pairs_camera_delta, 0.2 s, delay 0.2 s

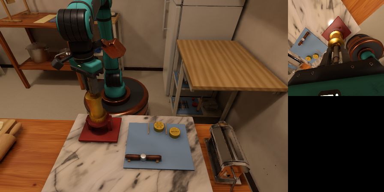R -195 -27 597, -1 77 63, -84 -35 41, 29. Camera 628, 1 -77 -64

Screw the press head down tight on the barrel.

position x=+0 y=+0 z=+1 rotation rx=+0.4 ry=-19.0 rz=-15.2
